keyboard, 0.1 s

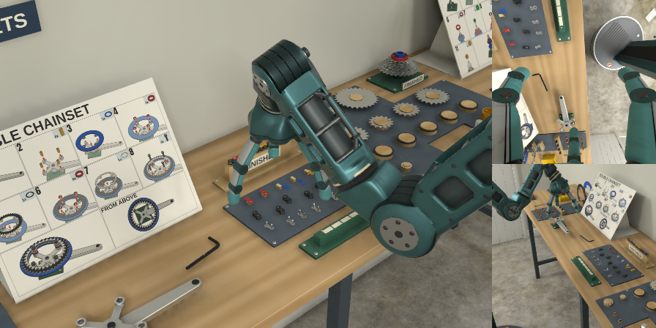R 34 607 850, 0 100 0, 4 0 -100, 148, tips 0 -84 153, 73 42 153, -73 42 153. Base. Camera 843, -2 56 83, 100 3 0

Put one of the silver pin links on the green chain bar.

B 0 0 -3.3
